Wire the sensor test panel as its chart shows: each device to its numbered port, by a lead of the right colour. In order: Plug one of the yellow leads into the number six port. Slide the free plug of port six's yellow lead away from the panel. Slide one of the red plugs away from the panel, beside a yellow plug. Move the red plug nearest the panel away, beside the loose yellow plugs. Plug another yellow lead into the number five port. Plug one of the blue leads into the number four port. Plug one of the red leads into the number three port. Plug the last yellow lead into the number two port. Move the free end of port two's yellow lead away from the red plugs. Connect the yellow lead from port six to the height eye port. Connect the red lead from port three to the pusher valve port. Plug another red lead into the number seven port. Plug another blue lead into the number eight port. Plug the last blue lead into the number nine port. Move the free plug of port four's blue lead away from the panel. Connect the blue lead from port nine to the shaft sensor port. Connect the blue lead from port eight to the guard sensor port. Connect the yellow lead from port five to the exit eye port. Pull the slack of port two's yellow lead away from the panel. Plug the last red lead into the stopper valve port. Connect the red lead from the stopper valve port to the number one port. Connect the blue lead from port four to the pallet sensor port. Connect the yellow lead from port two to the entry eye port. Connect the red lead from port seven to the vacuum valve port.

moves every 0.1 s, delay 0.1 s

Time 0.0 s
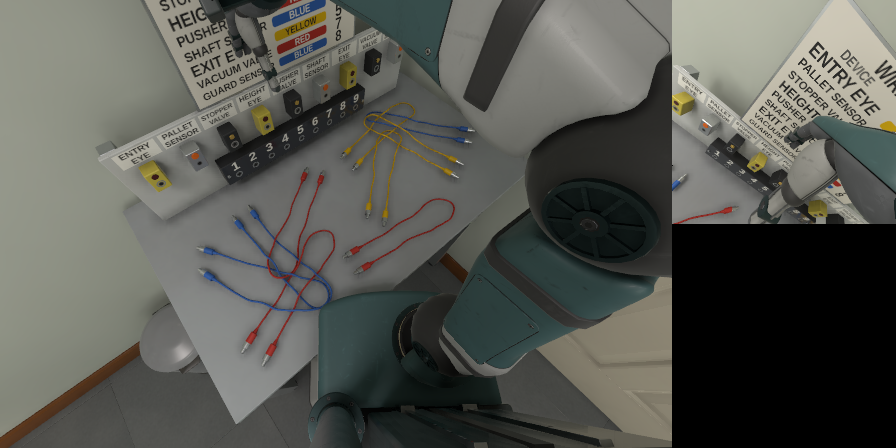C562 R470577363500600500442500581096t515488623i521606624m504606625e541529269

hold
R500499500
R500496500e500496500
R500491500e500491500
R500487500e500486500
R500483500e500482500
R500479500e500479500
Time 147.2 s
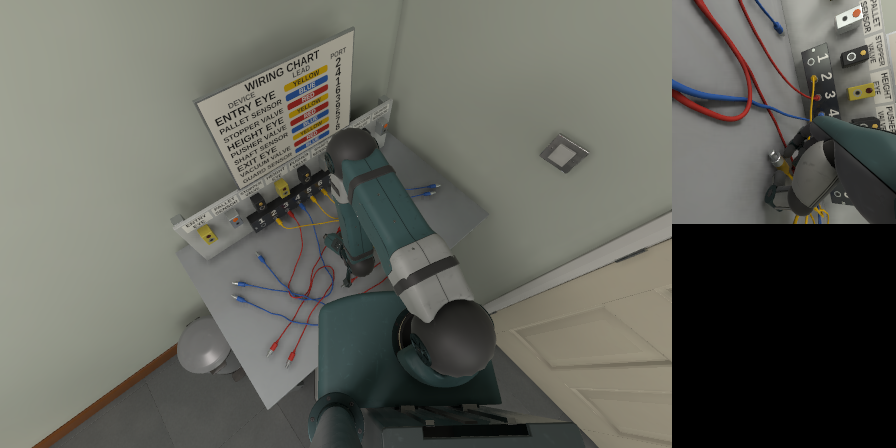C562 R507736354524587544417494555013t517527607i517566608m506543574e511605339

hold
hold
Rt502504501i501495500
Rt501504501
hold
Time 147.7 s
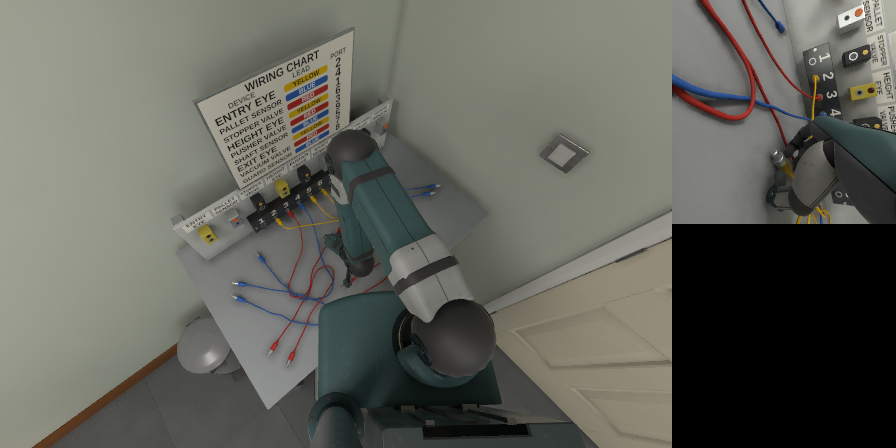C562 R507737354524586544417494555010t516529606i518564608m506543574e511606340

Rt501503500
R500502500t501500499i500498499
Rt502503498i501494497m500500498
Rt502507497i502490496m500500497
Rt502508497m500500497
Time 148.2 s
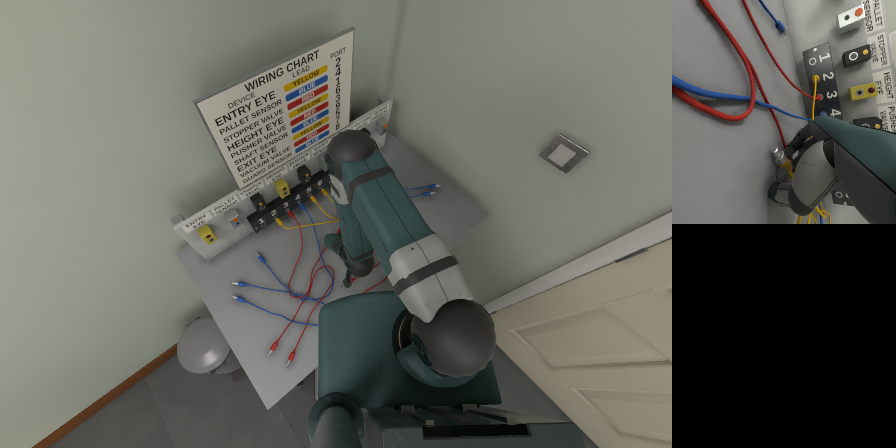C562 R507737354524586544417494555004t517532605i519560606m506543573e511606339

Ri501492497m500500497
R500500499t501506499i501493498m500500497
R500500499499501501500t500504499i500495498m500500497
R501500500495506504500t500503500i500495499m500500497
R502500500491510507500t500502500i500496499m500500497
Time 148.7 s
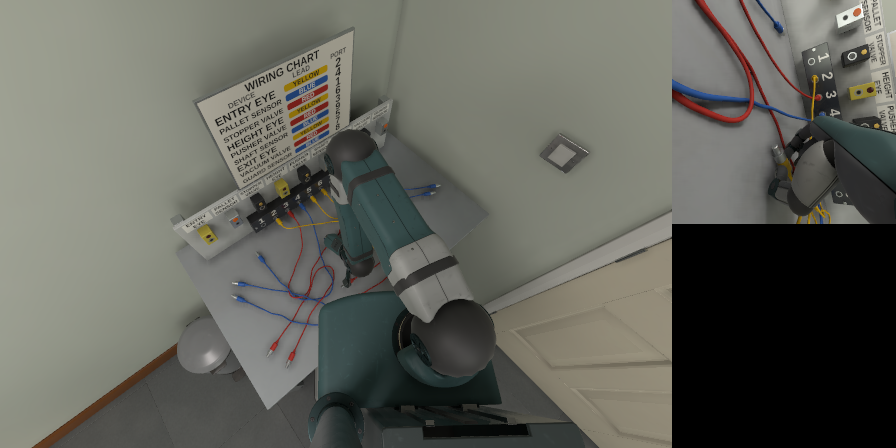C562 R507737354523587543418494557002t518534605i518559608m506543568e510606339

R502500501488516511500t500501500i500497499m500501498
R501500501486520514500m500501500
R501500501486523515500t500501500m500500502
R502500501488524516500m500500503
R502500500490524517500t500501500i500498499m500500503
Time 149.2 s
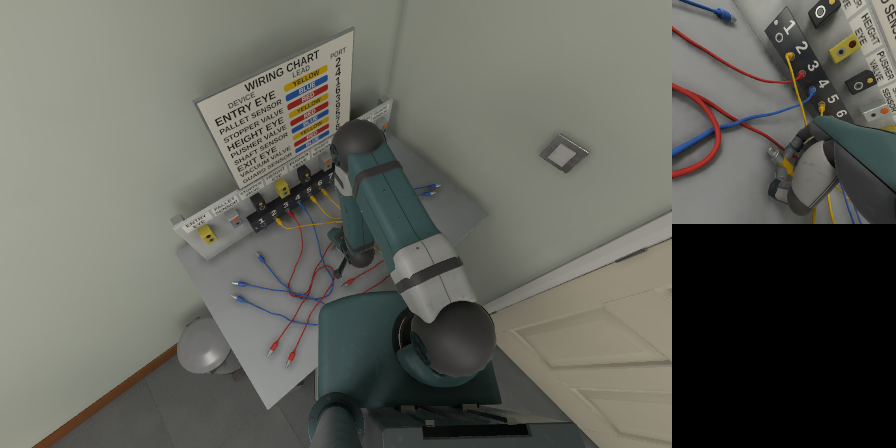C562 R507737353511598515444493582003t517533606i518559608m506544567e513601340

R501500500492525518500m500500503
R501501500493525519500t500501499m500500503
R502501500495524519500
R502501500497524520500m500500502
R501501499499523521500t501500500
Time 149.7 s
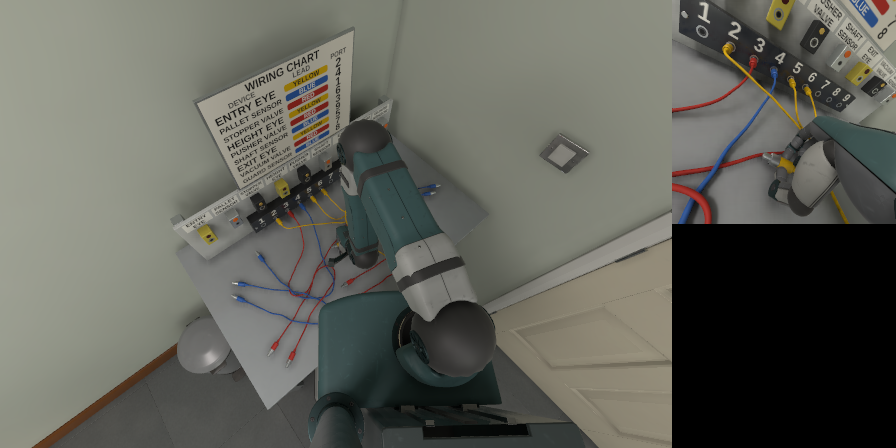C562 R506738352480598504488493599003t517533606i518559608m506544571e516602341

R501501499501522522500
R501501499503521523500m500500501
R501502499505519524500
R501502499507517525500
R501502499507514522500
